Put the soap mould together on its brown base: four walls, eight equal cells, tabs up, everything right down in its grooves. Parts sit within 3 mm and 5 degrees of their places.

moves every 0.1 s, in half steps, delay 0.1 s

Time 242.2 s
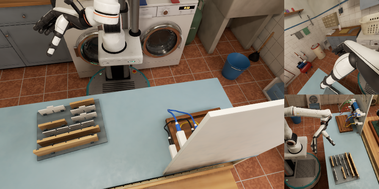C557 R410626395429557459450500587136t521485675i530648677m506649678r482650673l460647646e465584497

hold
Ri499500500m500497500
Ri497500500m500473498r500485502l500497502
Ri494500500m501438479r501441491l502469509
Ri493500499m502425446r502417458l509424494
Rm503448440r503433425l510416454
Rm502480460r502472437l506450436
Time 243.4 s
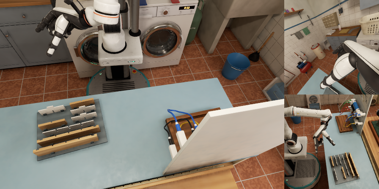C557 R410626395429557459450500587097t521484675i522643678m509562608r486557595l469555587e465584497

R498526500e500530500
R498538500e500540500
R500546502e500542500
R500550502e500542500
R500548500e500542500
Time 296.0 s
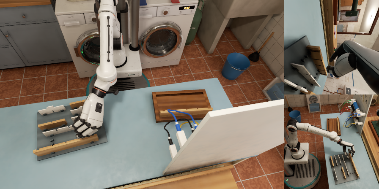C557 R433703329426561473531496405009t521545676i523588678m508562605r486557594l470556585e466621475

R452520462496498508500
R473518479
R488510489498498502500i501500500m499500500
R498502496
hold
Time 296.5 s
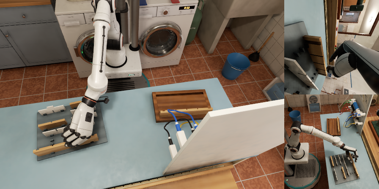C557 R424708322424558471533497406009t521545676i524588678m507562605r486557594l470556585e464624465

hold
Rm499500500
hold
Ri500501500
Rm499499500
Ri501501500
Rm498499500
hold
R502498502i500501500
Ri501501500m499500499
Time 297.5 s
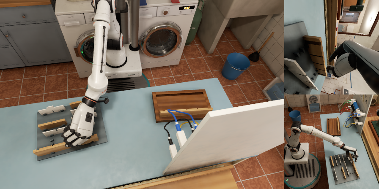C557 R424708321424558471533496406008t521545676i526587678m504562606r486557594l470556585e464624465

Rm498500499
hold
Ri500502500m498500500
R500500502i501502500
R500508502m498500500
R500518502i501502500m498499499
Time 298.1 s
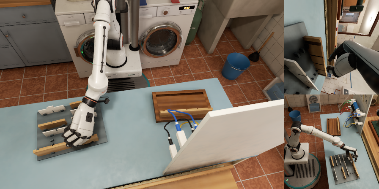C557 R424708321424558471533496406008t521545676i529586678m502562606r486557594l470556585e464624465

R500522502502500500500m498499499
R500524502
R500522502i500502501
R500520502
R500516502
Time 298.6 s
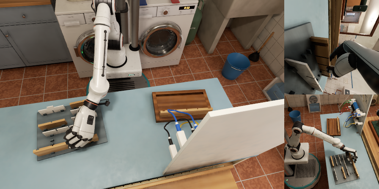C557 R424715321424558471533497406008t521545676i530587678m501562606r486557594l470556585e464625462

R500510502
R498504502
hold
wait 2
Rt500505500i500497500
Rr499500500
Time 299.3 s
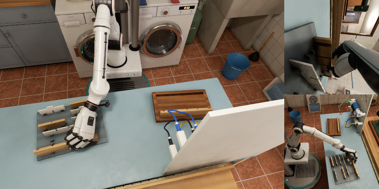C557 R424717321424558471533497406009t521545676i531588678m501562606r486557594l470556585e464625461

hold
Rt500504500i499497500
Rt500504500i499497500
Rt500504500i500496500m500501500
Rt500499500i498500499m502501500
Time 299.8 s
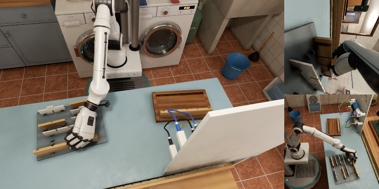C557 R424717322424558471533497406000t521551677i531585679m501561605r485557594l470556585e464625461

Rt501509497i498491496m503501498r500501498l501500498
Rt502519493i499481493m503499495r501500496l501500496
Rt503527490i501475490m503499495r501500496
Ri499476490m502500495r500500496l501501496
Ri495476490m502500495r500500496l501501496
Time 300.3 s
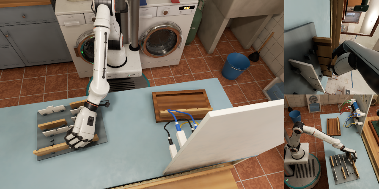C557 R424717321424558471533497406000t522554676i534582678m505561601r486557590l470556581e464625461

Rt501524491m502500496r500501496
Ri493476490m502500496r500501496l500501497
Rt503523491m501500496r500501496l500501497
Rl502498502
Rt506523491l502498502
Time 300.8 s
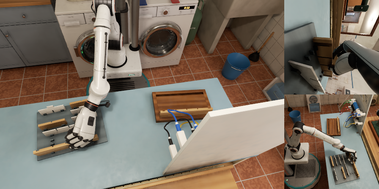C557 R424717321424558471533497406000t520555676i531583678m508562594r486557585l470558576e464625460

Rm501500499l502499503
Ri499474489l502499502
hold
Rl502498502
hold
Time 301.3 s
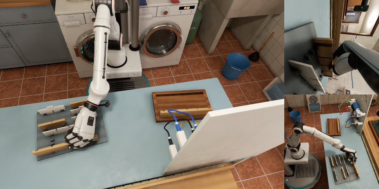C557 R424717321424558471533497406000t518555675i527583678m509561592r486557584l471555579e464625461

hold
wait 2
Rt500489500i499505500m499496499r500496500l499500498
Rt501491499
Rt501491499
Rt500494500i500504500
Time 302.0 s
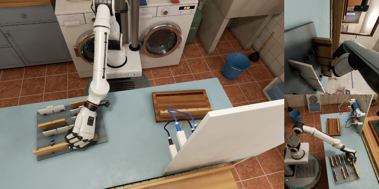C557 R424717321424558471533497406002t519548675i526585677m508558591r487554584l470553578e464625461

Rt500499501i502501500
hold
Rt501502501i503499500
Rt501501501
hold
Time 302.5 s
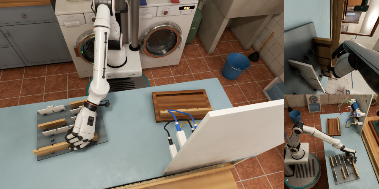C557 R424717321424558471533497406007t519545676i528589678m508557591r487554584l470553578e464625461

hold
hold
Rt502504500i492502500m501504515r499504510l500502507
hold
Rt501504500i494500500
Rt501504500i499497500
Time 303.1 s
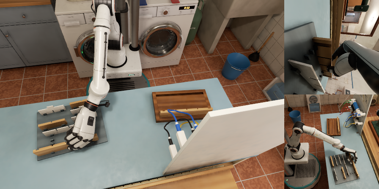C557 R424717321424558471533497406005t521549676i522590678m509561604r486557593l469555584e464625461

Rr500500501
Rt500503500i500496500
Rt500503500i500497500l502497499
hold
Ri500498500l502497499
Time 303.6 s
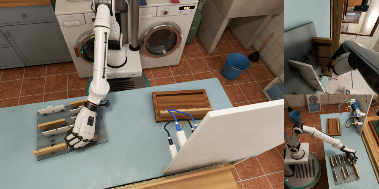C557 R424717322424558471533497406000t521553677i522586678m509561606r486557594l470554585e464625461

Rl502497500
hold
Ri500499500l502498501
hold
Rl501499501
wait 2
Rt500505498i501494498m500500499r500500499l498506499
Rt502515495i503484495m500500496r500500496l499506497
Rt502524491i504475491m500499495l500503496
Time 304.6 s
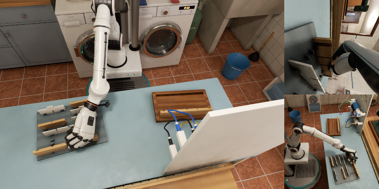C557 R424717322424558471533497406000t521553676i522585678m509562605r486557594l470553585e464625461

Rt503527490i505473490m500500495r500500496l502501496
Rm500500495r500500496l501501496
Ri504475490m500500495r500500496l501501496
Rm500500496r500501496l500501496
Rm500500496r500501496l500501497
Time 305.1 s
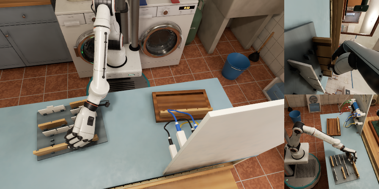C557 R424717321424558471533497406000t522555676i524583678m509562597r486557587l471555579e464625461

Rm500500496r500501496l500501497
Rm500500496r499501496l500501497
hold
Rm500501497r499502498l500502499
Rm500502498l502499504
Rl502499504
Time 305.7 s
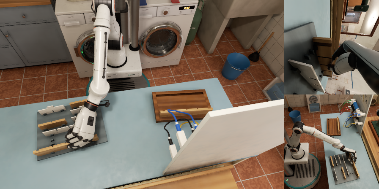C557 R424717322424558471533497406000t522555676i523583678m509562591r486559581l469557573e464625461

Rl501499504
Rl502499503
hold
Rl502499502
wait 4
R500494502
R500484502
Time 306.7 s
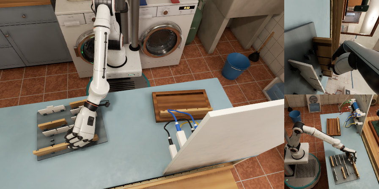C557 R424717322424558471533497406000t522555676i523583678m509564589r485560581l471555579e464625461

R500466500
R500450502
R500436502
R500424502
R502420504500502498500
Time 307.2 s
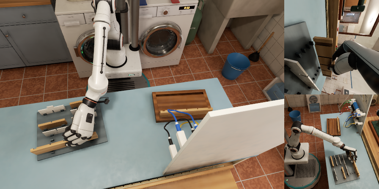C557 R424708321424558471533497406000t522555676i523583678m509564589r485560581l471555579e464624465

R502424504498506496500
R504426506497512488500
R508426508495520480500
R510436510493524476500
R511450513493524476500
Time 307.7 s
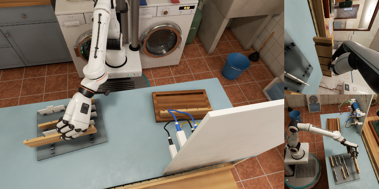C557 R425689322426562475527493404000t522555676i523583678m509564589r485560581l471555579e465622471

R513456515495526476500
R515462515495526476500
R517470513495526476500
R517472515495528476500
R517476517495528476500
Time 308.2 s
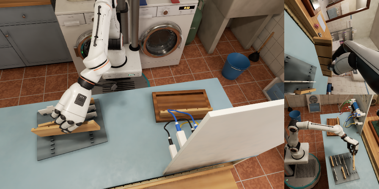C557 R430677326440579489497484401000t522555676i523583678m509564589r485560581l471555579e465622471

R521478517495528476500
R523480517497528476500
R523480517497528476500
R523484517499528478500
R527484519499528478500
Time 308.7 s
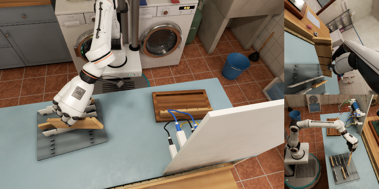C557 R437673331459591498467484407000t522555676i523583678m509564589r485560581l471555579e466622469

R529486519499528478500
R529486519499528476500
R531490519501528478500
R533490522501530478500
R535492522501530478500
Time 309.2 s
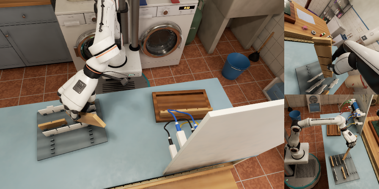C557 R446670336480598505441492420000t522555676i523583678m509564589r485560581l471555579e467623466

R535492524503530478500
R537494524503530480500
R539496524505530480500
R541496524505530478500
R541498524505530478500
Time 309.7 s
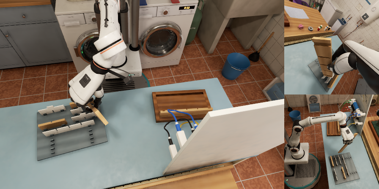C557 R458669342502600508420507440000t522555676i523583678m509564589r485560581l471555579e469625462

R541498526507530480500
R545500526509530480500
R547500528509530482500
R543502526509528484500
R527500517507518488500
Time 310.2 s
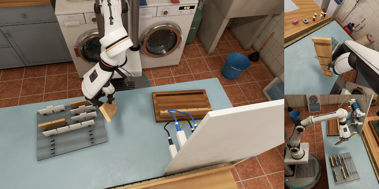C557 R472669349523597508409525466000t522555676i523583678m509564589r485560581l471555579e471626458

hold
hold
hold
hold
hold
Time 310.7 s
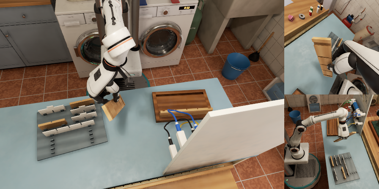C557 R476669351529595509408530474000t522555676i523583678m509564589r485560581l471555579e471627457

hold
R496498504
hold
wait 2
R521498515504514492500
R545502526507526484500
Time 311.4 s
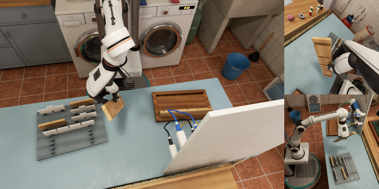C557 R476669351529595509408530474000t522555676i523583678m509564589r485560581l471555579e471627457

R555504530509530482500
R555504532513532485500
R555504530515532485500
R557506533515530483500
R559508533515528483500
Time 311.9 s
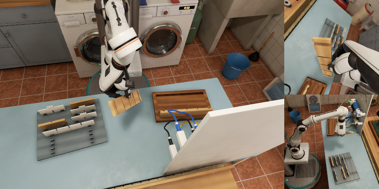C557 R491670358544590506410544504000t522555676i523583678m509564589r485560581l471555579e473628455

R560508535517530483500
R558510535519530485500
R558510537521528485500
R562512537521528485500
R562512537521528487500
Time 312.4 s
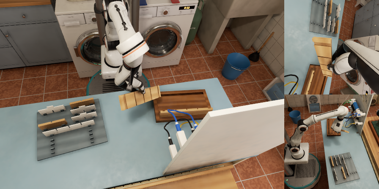C557 R508672366557582504422552536000t522555676i523583678m509564589r485560581l471555579e475629454

R562514537523528487500
R560516537525528487500
R560518537525526487500
R560518537525524487500
R560518539527524489500
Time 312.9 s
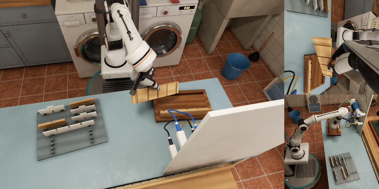C557 R526677375566575503442549565000t522555676i523583678m509564589r485560581l471555579e477629454

R560520537529524489500
R560524537529524489500
R558526537529522489500
R556528537531520489500
R556532537530520491500
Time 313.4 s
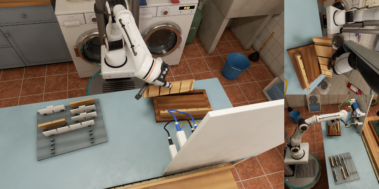C557 R543683384573568505463534586000t522555676i523583678m509564589r485560581l471555579e479629454

R554538534532520491500
R553544534532518491500
R547552530530516491500
R543558528528514493500
R531560521522510495500
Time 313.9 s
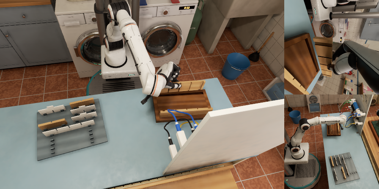C557 R559695393578561511481508598000t522555676i523583678m509564589r485560581l471555579e481631451

R519560515514506495500
R508544508506504496500
R500526504502502498500
hold
R498502502
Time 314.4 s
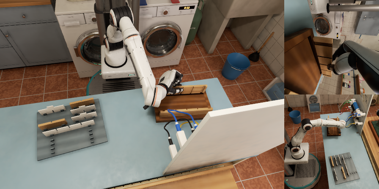C557 R564708396581558513486496599000t522555676i523583678m509564589r485560581l471555579e484634447

R498498502
hold
hold
R498498502502500500500
R498504502504500500500
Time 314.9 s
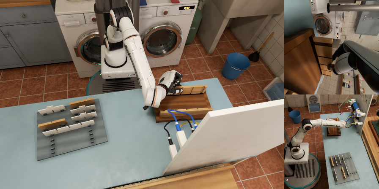C557 R564709396581557513486496599000t522555676i523583678m509564589r485560581l471555579e484634446

R500508500506500502500
R500508500506502502500
R498506502506502500500
R498504502
R498506502
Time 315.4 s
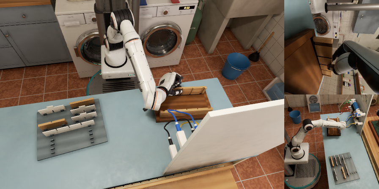C557 R564711396580558516487491599000t522555676i523583678m509564589r485560581l471555579e485636444

R500506502
R500504502
R500504502500500498500
R498506502
R496508500500500496500
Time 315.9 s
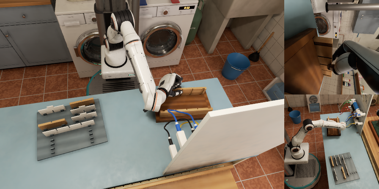C557 R565713397580557516487491599000t522555676i523583678m509564589r485560581l471555579e485637443

R498506502
R498506502
R496504502
R498502502
hold
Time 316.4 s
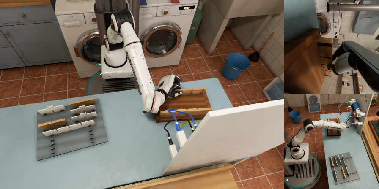C557 R565715396581556516487491599000t522555676i522583678m509564589r485560581l471555579e485637442

hold
Rt498491499i499503500m498496500r500497500l500499499
Rt499494498i499505500
Rt500494498i499506500m499496500r500497500l500499499
Rt499492500m500497501r500497501
Rt499496501i503500500
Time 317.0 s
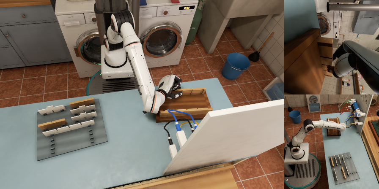C557 R565716396581556516487491599005t521548674i522589678m508559589r486557581l469554578e485637442

Rt498499502r500498502
hold
Ri503499500r500499501
Ri503500500
Ri503500500
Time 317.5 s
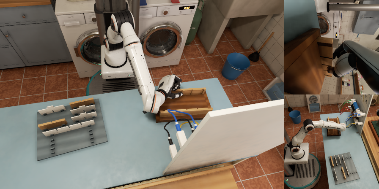C557 R565716396581556516487491599006t519545676i526588678m508557590r486554583l470554578e485637442

Ri503500500
hold
R498496502
R498486502
R498472500498500500500
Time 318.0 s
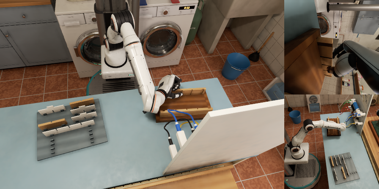C557 R565715396581556516487491599006t519545676i530588678m508557590r486554584l470554578e485637442

R494454496494498496500
R490444490490498492500
R485456479483498487500
R481472471473494483500
R477486467469494481500
